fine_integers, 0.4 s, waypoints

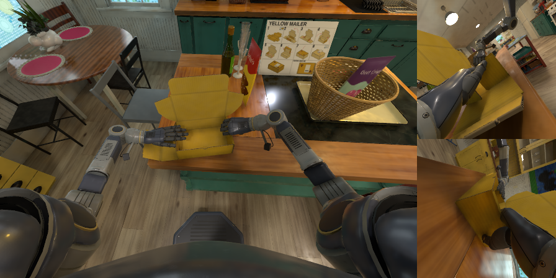R 528 -101 26, 46 29 -84, -23 95 20, 8, tips 12 41 123, 21 65 124, 4 65 124, -12 68 121, -27 70 109. L 464 168 3, 6 -59 -80, -7 80 -60, 25, tips 56 -104 74, 21 -136 105, 4 -151 106, -18 -145 97, -41 -125 82. Base. Head 0 57. Camera 100 -1 626, 54 0 -84, 0 -100 0
52781,-10130,2632,-2342,25976,3473,826,1224,4140,12305,2106,6482,12354,396,6450,12356,-1214,6768,12134,-2745,6952,10926,46427,16845,335,-1268,29487,-9777,2457,5632,-10371,7396,2054,-13584,10545,414,-15073,10567,-1760,-14474,9747,-4129,-12546,8188,0,0,0,-43,9973

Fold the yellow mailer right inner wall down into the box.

52832,-10042,2204,-2569,25159,3802,0,1906,7022,10810,2077,5974,12234,411,6271,12254,-1213,6524,12034,-2737,6968,10923,46219,16583,-714,-1199,29879,-9691,2323,5534,-10419,7390,2205,-13331,10799,414,-15115,10519,-1755,-14486,9733,-4235,-12339,8421,21,0,2,-30,9949
